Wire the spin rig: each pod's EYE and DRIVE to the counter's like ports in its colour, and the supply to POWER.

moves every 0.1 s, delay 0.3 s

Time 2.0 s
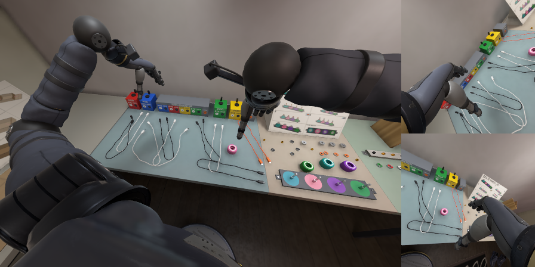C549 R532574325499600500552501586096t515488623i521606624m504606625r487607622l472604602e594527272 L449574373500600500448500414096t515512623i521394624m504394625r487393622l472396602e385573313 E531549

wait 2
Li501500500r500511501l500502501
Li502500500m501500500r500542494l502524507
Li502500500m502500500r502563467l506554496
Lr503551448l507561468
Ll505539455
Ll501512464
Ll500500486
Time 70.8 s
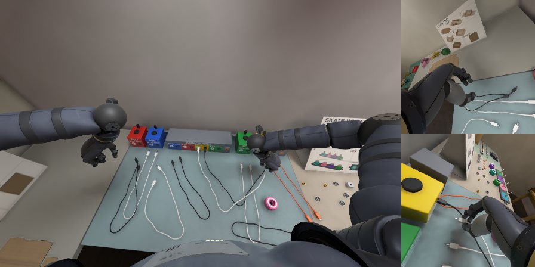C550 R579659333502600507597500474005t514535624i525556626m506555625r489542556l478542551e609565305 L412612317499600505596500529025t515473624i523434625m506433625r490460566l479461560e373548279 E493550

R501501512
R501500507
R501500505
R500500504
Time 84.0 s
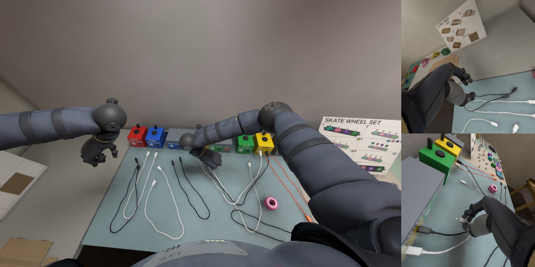C550 R512658335502599512597501474005t515536624i524556626m507557625r490542556l478542551e553572327 L412612317499600505596500529025t515473624i523434625m506433625r490460566l479461560e373548280 E493550

R501505524497502500500
R501502518498501500500
R501500512
R501500508
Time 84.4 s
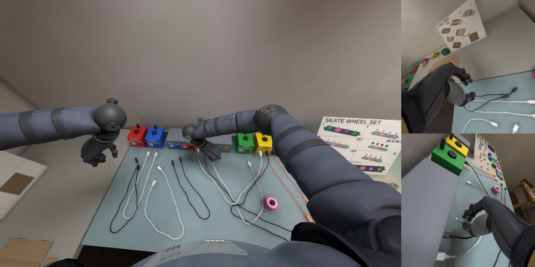C550 R513661346501600503595500470005t515536624i524556626m507557625r490542556l478542551e551574326 L412612317499600505596500529025t515473624i523434625m506433625r490460566l479461560e373548280 E493550

R500500505501500500500
R500500504
R500500503
R501500503
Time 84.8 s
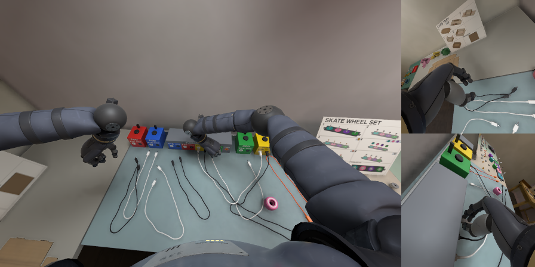C550 R514661351501600502595499469005t515536624i524556626m507557625r490542556l478542551e548575326 L412612317499600505596500529025t515473624i523434625m506433625r490460566l479461560e373548280 E493550

R501500506500502500500
R501500508500503500500
R500500511501505500500
R499500514501506500500
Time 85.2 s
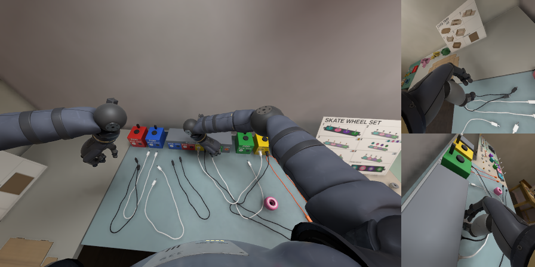C550 R514661353501600502595499469005t514536624i524556626m507557625r490542556l478542551e548575326 L412612317499600505596500529025t515473624i523434625m506433625r490460566l479461560e373548280 E493550

R500499514501506500500
R501499516501506500500
R500501517502507500500
R500502516502507500500
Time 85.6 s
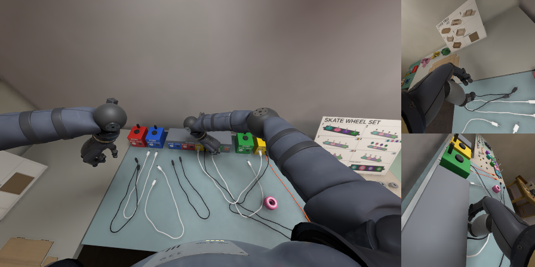C550 R513662355502600501592499462005t512538623i524557626m506559626r490542556l478542551e545576326 L412612317499600505596500529025t515473624i523434625m506433625r490460566l479461560e373548280 E493550

R501502517501503500500
R502501519501499500500
R501500520501502500500
R501499520501507500500
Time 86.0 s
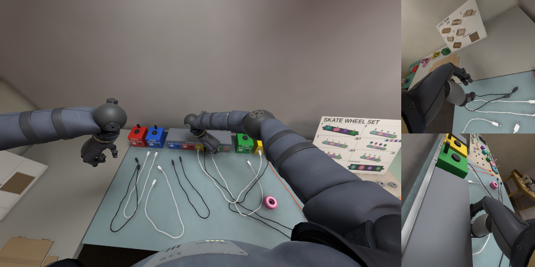C550 R513662358502600502589499454004t510540623i525558626m506562626r490542556l478542551e543578327 L412612318499600506596500529025t515473624i523434625m506433625r490460566l479461560e373548282 E493550

R501499520
R502500521500501500500
hold
hold
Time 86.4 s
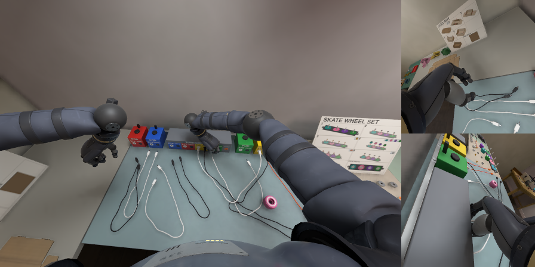C550 R513662359502600502587499452004t508543622i525560627m506564627r490542556l478542551e542578327 L412612318499600506596500529025t515473624i523434625m506433625r490460566l479461560e373548282 E493550

hold
R502500514500497500500
R503500506500493500500
R503500501500490500500
R503500497500488499500
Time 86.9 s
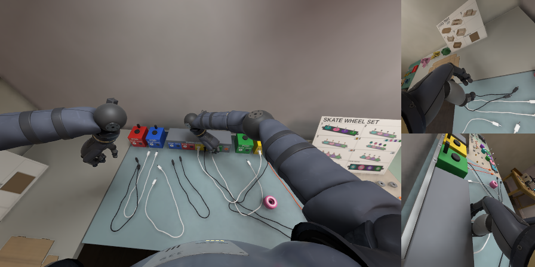C550 R513662359502600502588500453003t508543622i525560627m506564627r490542556l478542551e542578327 L412612318499600506596500529025t515473624i523434625m506433625r490460566l479461560e373548282 E493550

R502500496500492499500
R501500496499497500500
Rt503512496i497490496m499491496r500501499
Rt503514495i497489496m499491496
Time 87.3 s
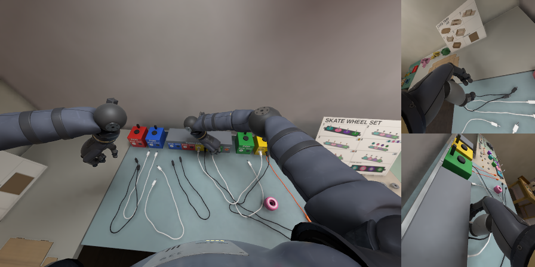C550 R514661355501600503594500466005t512539623i525558626m506560626r490542556l478542551e547575326 L412612317499600505596500529025t515473624i523434625m506433625r490460566l479461560e373548279 E493550

Rt503515495
Ri497489496
hold
R500500499t503509497i498494498m500496497r500499502l500499501
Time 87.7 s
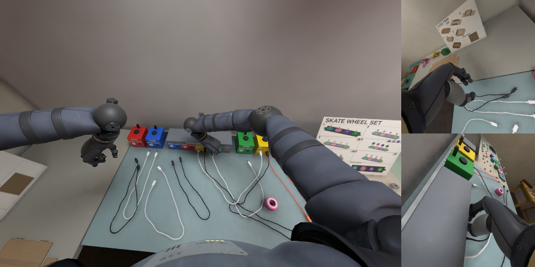C550 R514661355501600503595500469005t513538623i525558626m506558626r490543556l478542551e547575325 L412612317499600505596500529025t515473624i523434625m506433625r490460566l479461560e373548279 E493550

R500499501t502498500i499503499m500503499r500498506l501498505
R500499501t502490501i500508500m500508500r500499506l500499506
R500498501t502489501i500509499m500509500r500499508l501498507
R500491497i500507500r500499505
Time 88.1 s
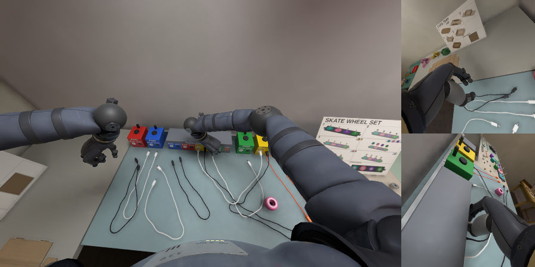C550 R514661355501600502595500469005t513537624i524557626m506558626r490543556l478542551e547575325 L412612317499600505596500529025t515473624i523434625m506433625r490460566l479461560e373548279 E493550

R500482491m500503500
R499476480t500499500i500501500m501500500
R498474471m500499500r500500501
R498478469
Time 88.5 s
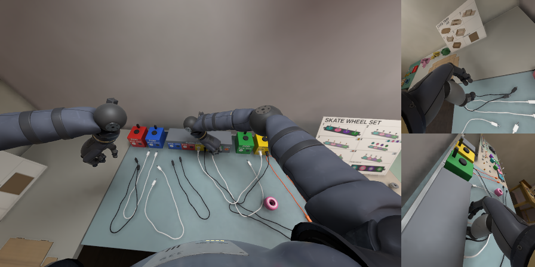C550 R514660355501600502595500469024t515527625i524566625m506567625r490541565l479539559e547574326 L412612317499600505596500529025t515473624i523434625m506433625r490460566l479461560e373548279 E493550

R498485471t500501500
R498491478
R499494486
R500497493
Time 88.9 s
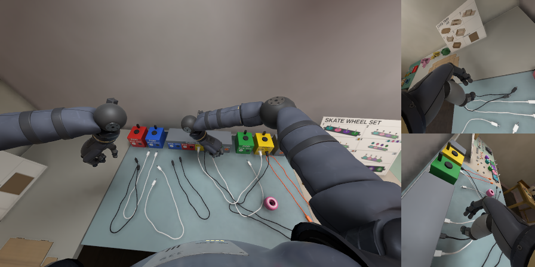C550 R513649344501600503595500469026t515526625i524567625m506567625r490540566l479539559e554568328 L412612317499600505596500529025t515473624i523434625m506433625r490460566l479461560e373548280 E493550

R500499497
hold
hold
hold
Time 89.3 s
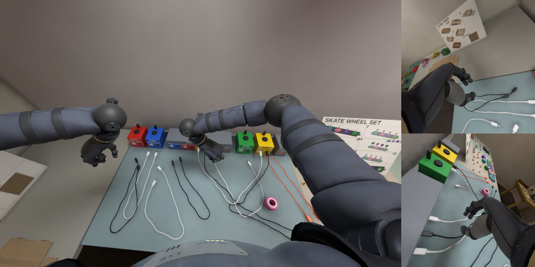C550 R512646337501600502595500469025t515527625i524567625m506567625r490540566l479539559e556566328 L412612317499600505596500529025t515473624i523434625m506433625r490460566l479461560e373548280 E493550

B500500495
B500500481
B500500462
R503501500 L503499501 B500500449
B500500447
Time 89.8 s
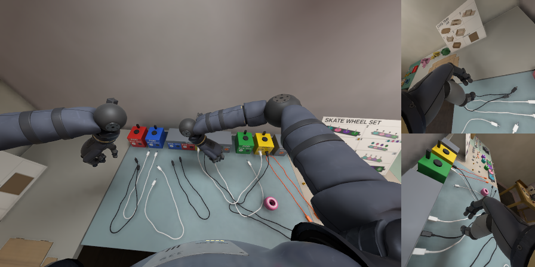C550 R512646337501600502595499469025t515527625i524567625m506567625r490540566l479539559e556566328 L412612317499600505596500529025t515473624i523434625m506433625r490460566l479461560e373548280 E493550

R502500500 B500500455
B500500471
hold
R496499499 L496501498
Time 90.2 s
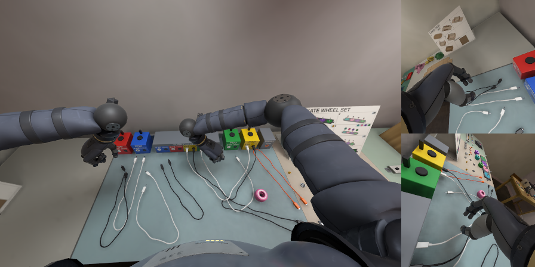C550 R513646337501600502595499469025t515527625i524567625m506567625r490540566l479539559e558566326 L412612317499600505596500529025t515473624i523434625m506433625r490460566l479461560e375548282 E493550

hold
L500500500
hold
hold
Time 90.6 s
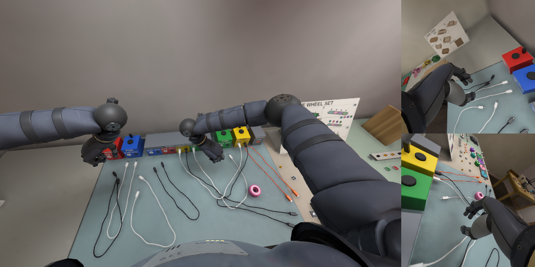C550 R512646337501600502595500469025t515527625i524567625m506567625r490540566l479539559e556566328 L412612317499600505596500529025t515473624i523434625m506433625r490460566l479461560e373548280 E493550

hold
hold
R510500501500495500500e506491501
R523501504500488500500e515483501
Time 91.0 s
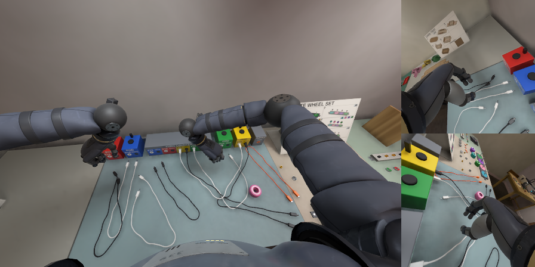C550 R512646337501600502595500469025t515527625i524567625m506567625r490540566l479539559e555566327 L412612317499600505596500529025t515473624i523434625m506433625r490460566l479461560e373548279 E493550

R531501506501481500500e521482500
R534502505501477500500e527484498
R533503505501475500500e530490496
R531503506501474500500e532492494
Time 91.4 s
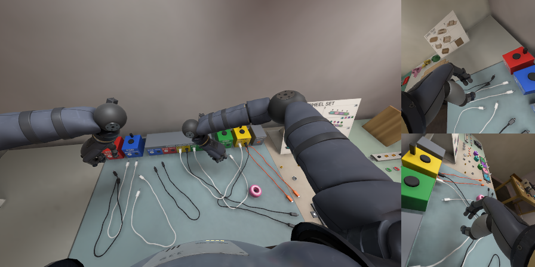C550 R516646337501600502597499474025t515527625i524567625m506567625r490540566l479539559e559563328 L412612317499600505596500529025t515473624i523434625m506433625r490460566l479461560e374548280 E493550

R531504506501474500500e534492492
R531505506501474500500e534493490
R529510506501477500500e535502488 Le500499500
R526514507500482500500e534511486
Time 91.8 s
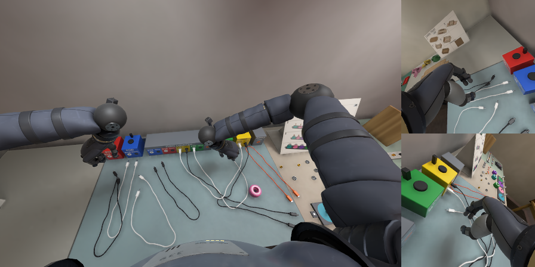C550 R530648340500600504600500510025t515527625i524567625m506567625r490540566l479539559e572557326 L412612317499600505596500529025t515473624i523434625m506433625r490460566l479461560e373548280 E493550

R516516506500490500500e519513491
R505515505e505512497
R499510503501499500500e499508500
R498504502e497503501
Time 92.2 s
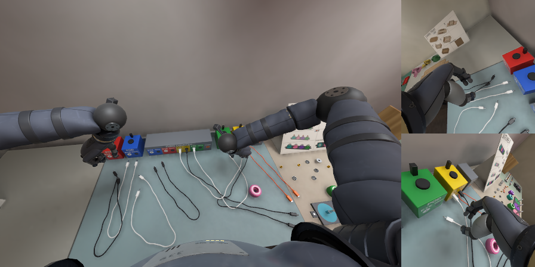C550 R544652343498600504588500548025t515527625i524567625m506567625r490540566l479539559e587558321 L412612317499600505596500529025t515473624i523434625m506433625r490460566l479461560e373547280 E493550

hold
hold
hold
hold
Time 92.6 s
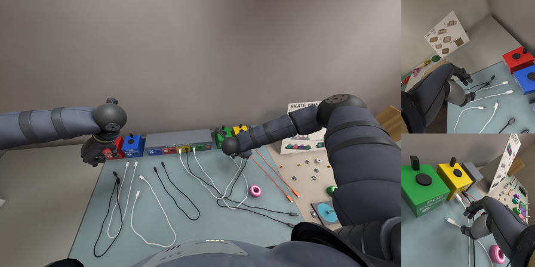C550 R545657345497600505586500551025t515527625i524567625m506567625r490540566l479539559e588561320 L412612317499600505596500529025t515473624i523434625m506433625r490460566l479461560e374547279 E493550

hold
R496506506500505500500
R492514511500508500500
R492521510500507500500
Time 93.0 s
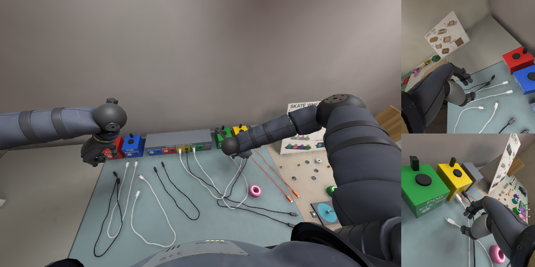C550 R545657345497600505586500551025t515527625i524567625m506567625r490540566l479539559e588561320 L412612317499600505596500529025t515473624i523434625m506433625r490460566l479461560e373547280 E493550

R495524507500504500500
R498521503
R500515500
R501509499
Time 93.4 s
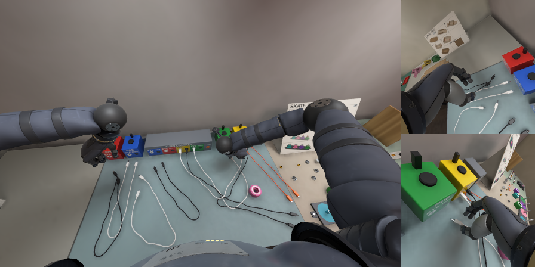C550 R543664348498600505591500542025t515527625i524567625m506567625r490540566l479539559e583566322 L412612317499600505596500529025t515473624i523434625m506433625r490460566l479461560e373547280 E493550

R500505500
hold
hold
hold
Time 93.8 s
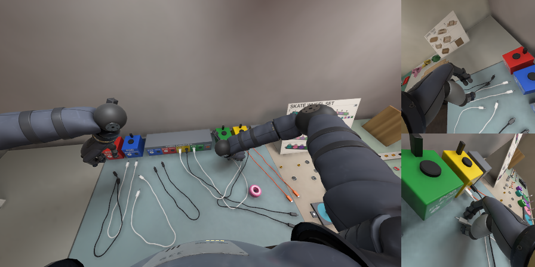C550 R542670349498600505591500542025t515527625i524567625m506567625r490540566l479539559e580571322 L412612317499600505596500529025t515473624i523434625m506433625r490460566l479461560e373548280 E493550

Rt500505500i500496500m500495500
hold
Rt500505500i500495500
Rt500505500i500495500m500495500
Rt500505500i500495500
